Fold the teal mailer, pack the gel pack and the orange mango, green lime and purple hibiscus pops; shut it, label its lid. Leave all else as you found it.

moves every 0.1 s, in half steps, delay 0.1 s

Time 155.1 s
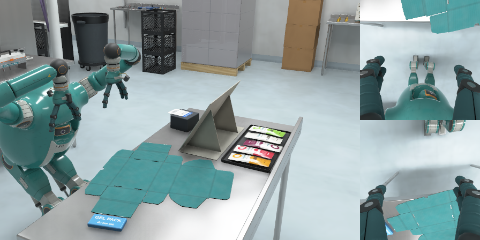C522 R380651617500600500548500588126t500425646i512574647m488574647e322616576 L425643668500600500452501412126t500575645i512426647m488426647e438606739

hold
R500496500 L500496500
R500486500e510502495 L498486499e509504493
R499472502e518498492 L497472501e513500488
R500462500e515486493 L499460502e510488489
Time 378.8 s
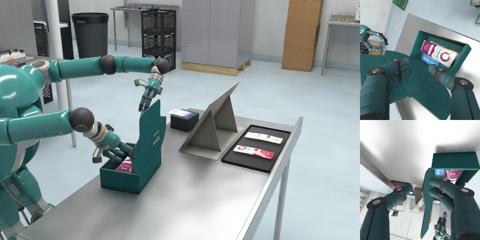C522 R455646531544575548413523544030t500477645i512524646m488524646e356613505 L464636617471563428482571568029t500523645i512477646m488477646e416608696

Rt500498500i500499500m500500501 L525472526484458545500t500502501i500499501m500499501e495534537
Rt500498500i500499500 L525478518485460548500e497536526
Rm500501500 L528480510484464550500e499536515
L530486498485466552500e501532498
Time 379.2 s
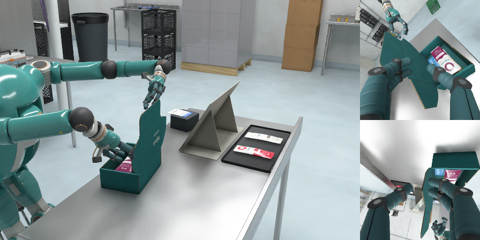C522 R455646531544575548413523544029t500477645i512523646m488523647e356612505 L469630622478544413440564548028t500523645i512477647m488478647e415616703

L531490490486468555500t500501500e502528488
L531488486488470555500e501524485
L531494486488470555500e502528490
L533490484489470553500e498526493
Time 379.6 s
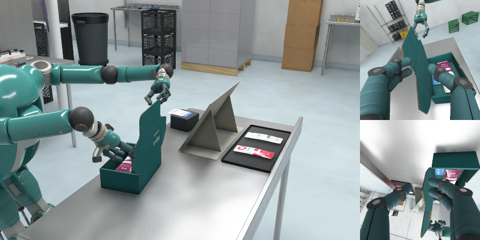C522 R455646531544575548413523544030t500476645i512523646m488523647e356612505 L476627620485528405410536524030t500524645i512477647m488477647e415622701

L530490488488472551500e497520501
L518496492492482533500
hold
L500500500500498500500
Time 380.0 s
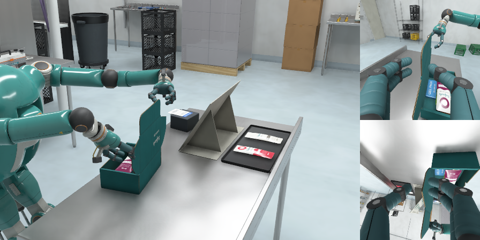C522 R455646531544575548413523544030t500476645i512523646m488523647e356612505 L482625618496517402400504505030t500524645i512477647m488477647e415626701

hold
hold
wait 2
L500498500
R499498502
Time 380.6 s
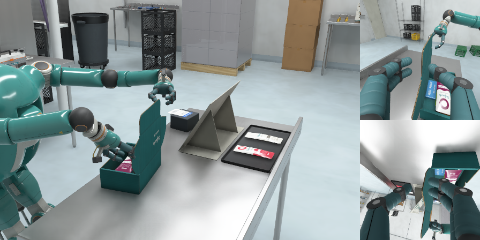C522 R455646531544575548413523544030t500476645i512523646m488523647e356612505 L482625618497517402400504504030t500524645i512477647m488477647e415626702

hold
hold
hold
L495502479t500495500i500505500m500505500
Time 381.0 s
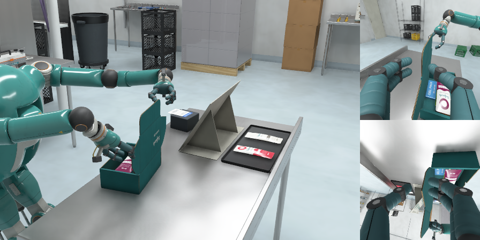C522 R455645531544575548413523544030t500476645i512523646m488523647e356612505 L482625618497517402400504504030t500524645i512477647m488477647e415626701

L490504458499500502500
L488506447501500503500t500495500i500506500m500506500
L490506452t500495500i500506500m500506500
L493502472t500495500i500506500m500505500
